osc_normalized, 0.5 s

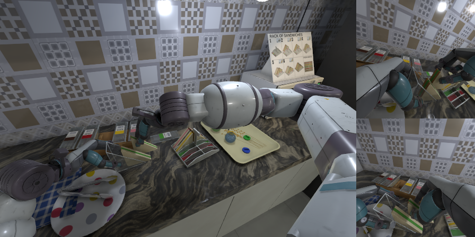R 616 -157 197, 14 43 -89, 95 -30 0, 5, tips 22 40 152, 24 78 154, 9 54 81. L 622 -65 149, -19 -76 -63, -97 23 2, 51, tips 21 -22 153, 30 -93 155, 6 -94 154. Base. Head -34 35. Camera 176 -49 596, 68 -46 -57, -56 -83 0

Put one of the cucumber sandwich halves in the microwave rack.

[-0.081, -0.552, 0.249, 0.110, -0.018, 0.099, 1.00, 0.000, 0.000, 0.000, 0.000, 0.000, 0.000, 0.000, 0.013, -0.003, 0.000, 0.000, 0.000, 0.000, 0.000, 0.000, 0.38, 0.000, 0.000, 0.000, 0.000, 0.000, 0.000, 0.000, 0.000, 0.000, 0.000, 0.000, 0.000, 0.000, 0.000]
